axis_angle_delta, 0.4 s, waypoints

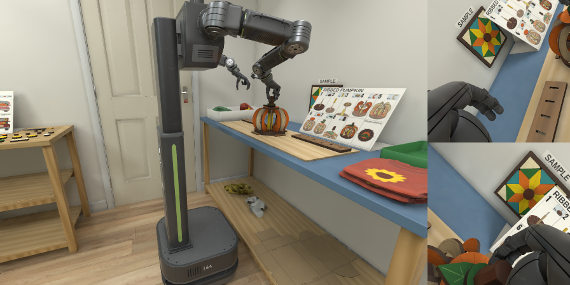R 483 -3 1003, 0 0 -100, 100 6 0, 21, tips 10 22 104, 20 55 105, 6 56 104, -9 36 47, -18 35 43. L 483 349 1061, 0 0 -100, -83 56 0, 58, tips 13 -4 105, 20 -74 105, 5 -75 105, -9 -34 55, -18 -33 50. Base. Camera -242 -980 1088, 34 90 -28, 94 -35 -1

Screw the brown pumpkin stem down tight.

right position: -0.1 0.0 -0.2; rotation: -0.09 0.09 -0.99 2.2; gripper: 0.6; thumb: 1.4 2.9 -1.3; index: -0.3 -1.5 -0.6; middle: -0.1 -1.2 -0.5; ring: 0.0 -0.1 0.1; little: 0.0 0.0 0.0
left position: 0.0 0.0 0.0; rotation: 0.99 0.03 -0.14 0.1; gripper: 5.8; thumb: 0.0 0.1 0.0; index: 0.0 0.0 0.0; ring: 0.0 0.0 -0.1; little: 0.0 0.0 -0.1
base: 0.0 0.0 0.0
